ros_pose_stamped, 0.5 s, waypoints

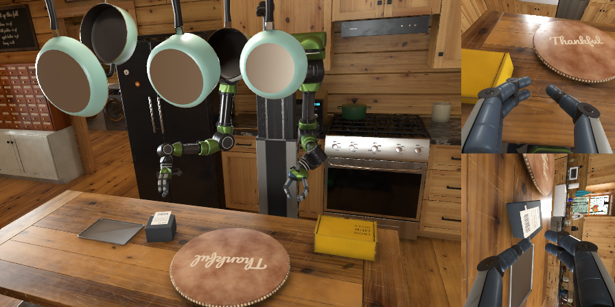R 530 -427 1068, 86 31 -40, 38 14 92, 21, tips 0 -20 145, 12 19 147, -12 18 146. L 474 210 1082, 79 0 -61, 0 -100 0, 23, tips 0 21 145, 12 -20 147, -12 -20 147. Base. Camera 1848 457 1818, -87 -34 -35, -34 94 -7
right_pose: {position: {x: 0.5297, y: -0.4268, z: 1.0681}, orientation: {x: 0.481, y: 0.685, z: 0.447, w: 0.316}}
right_gripper: {position: 0.0214}
right_thumb: {thumb_x: 0.0000, thumb_y: -0.0200, thumb_z: 0.1454}
right_index: {index_x: 0.0115, index_y: 0.0188, index_z: 0.1466}
right_middle: {middle_x: -0.0115, middle_y: 0.0183, middle_z: 0.1462}
left_pose: {position: {x: 0.4736, y: 0.2104, z: 1.0822}, orientation: {x: -0.898, y: 0.002, z: -0.440, w: 0.002}}
left_gripper: {position: 0.0235}
left_thumb: {thumb_x: 0.0000, thumb_y: 0.0209, thumb_z: 0.1454}
left_index: {index_x: 0.0115, index_y: -0.0196, index_z: 0.1467}
left_middle: {middle_x: -0.0115, middle_y: -0.0197, middle_z: 0.1466}
base: {forward: 0.0000, left: 0.0000, turn_left: 0.000}

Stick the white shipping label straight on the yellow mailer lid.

right_pose: {position: {x: 0.5297, y: -0.4244, z: 1.0693}, orientation: {x: 0.481, y: 0.685, z: 0.446, w: 0.317}}
right_gripper: {position: 0.0218}
right_thumb: {thumb_x: 0.0000, thumb_y: -0.0198, thumb_z: 0.1454}
right_index: {index_x: 0.0115, index_y: 0.0186, index_z: 0.1463}
right_middle: {middle_x: -0.0115, middle_y: 0.0186, middle_z: 0.1463}
left_pose: {position: {x: 0.4736, y: 0.2128, z: 1.0817}, orientation: {x: -0.898, y: 0.002, z: -0.440, w: 0.001}}
left_gripper: {position: 0.0240}
left_thumb: {thumb_x: 0.0000, thumb_y: 0.0212, thumb_z: 0.1454}
left_index: {index_x: 0.0115, index_y: -0.0198, index_z: 0.1466}
left_middle: {middle_x: -0.0115, middle_y: -0.0198, middle_z: 0.1465}
base: {forward: -0.0001, left: 0.0009, turn_left: 0.000}
